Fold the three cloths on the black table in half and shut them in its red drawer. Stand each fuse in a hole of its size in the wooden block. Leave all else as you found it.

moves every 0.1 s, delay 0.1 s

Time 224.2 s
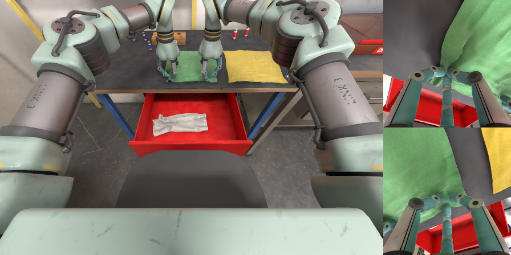C556 R517592384500600500550500413016t500485646i513507646m484509647e552529321 L475594385500600500550500587000t500507644i510494644m495497643e436535322 E500555

L498500496
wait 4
Rt500498500i501501500m498501500
Rt500490500i509505500m491505500
Rt500485500i513507500m487507500
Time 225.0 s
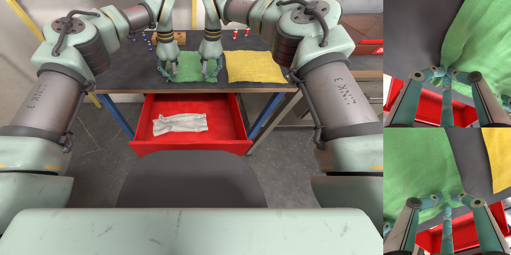C556 R517592384500600500550500413018t500483646i515509647m485509647e552529321 L475593385500600500550500587000t500507644i510494644m495497643e436535322 E500555

hold
hold
hold
Li487507492
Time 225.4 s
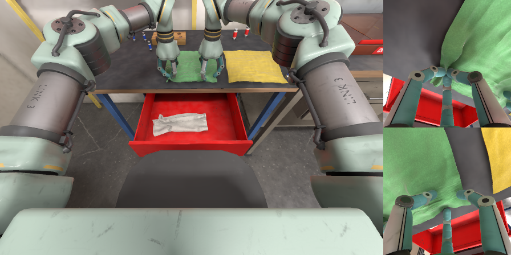C556 R517592384500600500550500413046t500468646i527515647m473515647e552529321 L475593385500600500550500587000t500507644i510494644m495497643e436535322 E500555

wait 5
R499499498
R499498500
R499499501
R500500501
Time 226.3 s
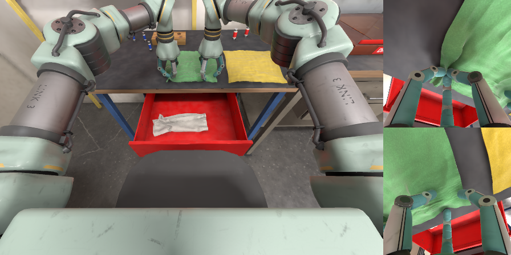C556 R517591385500600500550500413048t500468646i528516647m472516647e551529321 L475593385500600500550500587000t500507644i510494644m495497643e436535322 E500555

R500502501
R500503500
R500503499
hold
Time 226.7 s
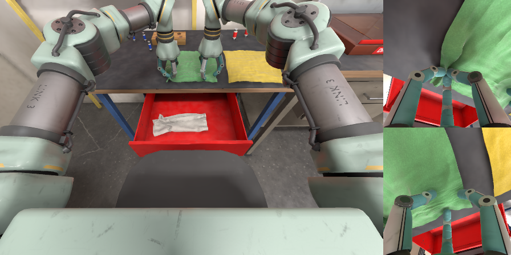C556 R517592386500600500550500413048t500468646i528516647m472516647e548530321 L475593385500600500550500587000t500507644i510494644m495497643e436535322 E500555

hold
hold
R500501495
hold
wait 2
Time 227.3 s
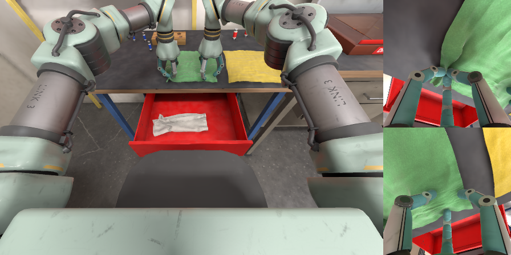C556 R517592387500600500550500413048t500468646i528516647m472516647e548531321 L475593385500600500550500587000t500507644i510494644m495497643e436535322 E500555

hold
R500502496
R500504496
R500505496
R500505495
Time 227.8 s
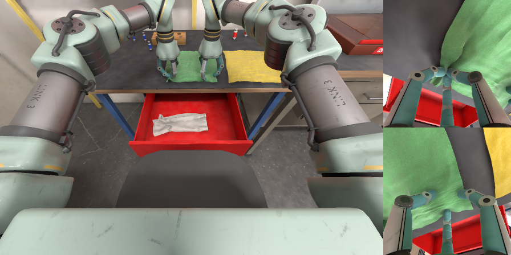C556 R517593387500600500550500413048t500468646i528516647m472516647e548531322 L475593385500600500550500587000t500507644i510494644m495497643e436535322 E500555

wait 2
Ri500501500m500501500
hold
R499504496
Rm500502501
Ri500502501
hold
